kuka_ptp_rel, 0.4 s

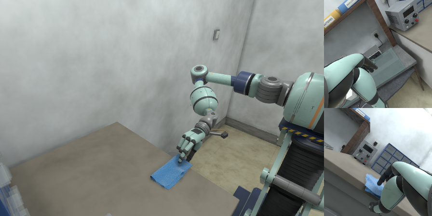R joints 78 91 -103 137 -17 -47 101, 498 -355 896, 64 -1 -77, 77 1 64, 29, tips 15 17 124, 15 79 126, 6 44 74, -10 40 66. L joints 128 38 -104 119 83 -78 82, 497 100 1059, 0 0 -100, -100 0 0, 96, tips 15 12 123, 21 -106 124, 4 -106 125, -13 -107 122. Torso joints 308. Camera 937 -98 1374, -67 -58 -46, -67 74 4

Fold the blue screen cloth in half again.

R: PTP_REL {A1 0.11, A2 -3.01, A3 0.90, A4 -3.24, A5 1.26, A6 0.35, A7 -0.16}
R: GRIP(35.4)
R: SET_thumb({thumb_x 1.1, thumb_y 1.4, thumb_z -0.2})
R: SET_index({index_x 0.0, index_y -1.9, index_z 0.0})
L: PTP_REL {A1 0.08, A2 0.01, A3 0.04, A4 0.12, A5 0.02, A6 -0.06, A7 0.10}
